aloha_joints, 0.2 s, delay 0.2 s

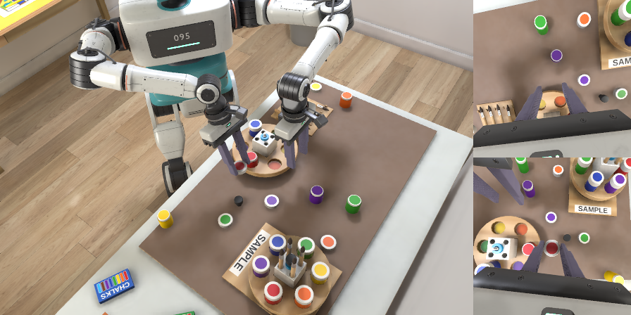R joints 111 5 -107 85 -82 63 -135, 512 82 877, 29 19 -94, 56 -83 1, 41. L joints 111 40 -108 88 -80 86 -96, 529 249 881, 7 7 -100, 63 -78 -1, 53. Torso joints 246. Base. Camera 1188 -25 1790, -61 9 -79, 22 97 -6
[1.932, 0.704, -1.888, 1.534, -1.393, 1.508, -1.682, 0.41, 1.933, 0.080, -1.860, 1.481, -1.437, 1.108, -2.348, 0.32, 0.246, 0.000, 0.000, 0.000]

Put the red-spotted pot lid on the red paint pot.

[1.794, 0.551, -1.883, 1.041, -1.332, 1.499, -2.085, 0.41, 1.952, -0.005, -1.828, 1.530, -1.436, 1.105, -2.299, 0.25, 0.246, 0.000, 0.000, 0.000]
